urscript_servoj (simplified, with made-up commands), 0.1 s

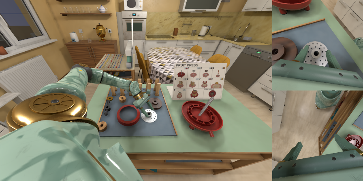R joints 132 59 -93 115 -112 133 -170, 390 -271 378, 0 0 -100, 0 100 0, 110. L joints 74 73 -97 97 -62 50 -97, 446 297 53, 14 -69 -71, -98 -21 0, 60. Torso joints 307. Base. Head 50 40. Camera 133 65 563, 49 59 -64, 76 -64 0
right: servoj([2.3051, 1.0292, -1.6295, 2.0107, -1.9537, 2.3258, -2.9634])
right: rq_move(0)
left: servoj([1.3002, 1.2673, -1.6928, 1.6929, -1.0908, 0.8696, -1.6924])
left: rq_move(117)
set_torso([0.307])
set_base([0.000, 0.000, 0.0000])
set_head([0.8705, 0.6976])

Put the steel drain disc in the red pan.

left: servoj([1.2591, 1.2409, -1.6893, 1.6548, -1.0645, 0.8462, -1.7307])
set_base([0.000, 0.000, -0.0003])
